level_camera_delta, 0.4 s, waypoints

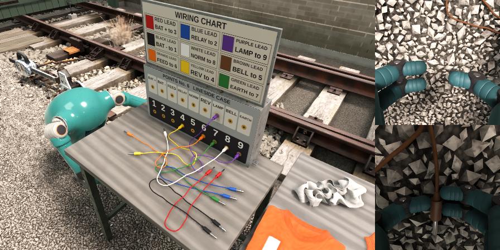R -430 1706 1221, 1 100 -1, 64 -1 -77, 10, tips 0 -16 129, 12 11 131, -12 11 131. L -319 1573 1489, -1 100 2, -31 1 -95, 25, tips 0 21 129, 12 -20 130, -12 -20 131. Base. Camera 1705, 1 62 79, 100 -1 0

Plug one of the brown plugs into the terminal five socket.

R500501498500500500490t500514492i500488494m500488494 L500500500500500500501t500500501i500500500m500500500 B500500500
